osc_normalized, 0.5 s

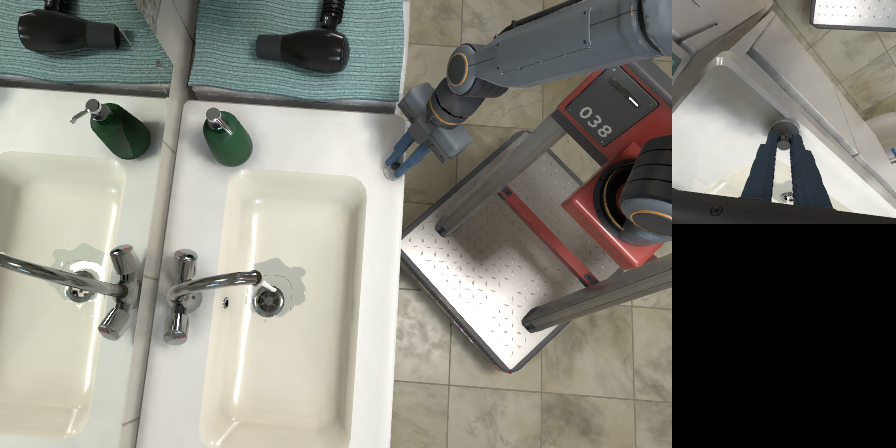R 302 -331 859, 43 -4 -90, 10 99 0, 16. Camera 590 -174 1853, -12 -15 -98, -76 65 0

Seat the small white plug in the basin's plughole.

[0.081, 0.023, 0.063, 0.053, 0.058, -0.158, 0.99]
